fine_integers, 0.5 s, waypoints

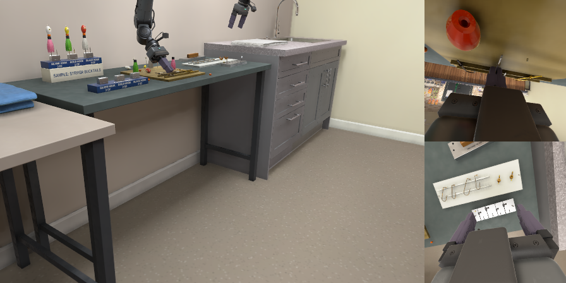R 256 -450 1043, 34 0 -94, 0 -100 0, 94. L 213 156 850, -71 -8 -70, 12 -99 0, 2. Base. Camera -908 1319 1099, 56 -75 -35, -80 -60 3
25644,-45049,104260,-30928,55,-5468,9400,21288,15640,85049,28556,1737,-11916,225,0,0,0

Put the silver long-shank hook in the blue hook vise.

25615,-45040,104252,-30928,55,-5467,9400,21128,15761,86248,28563,1739,-11908,15,-4,3,0
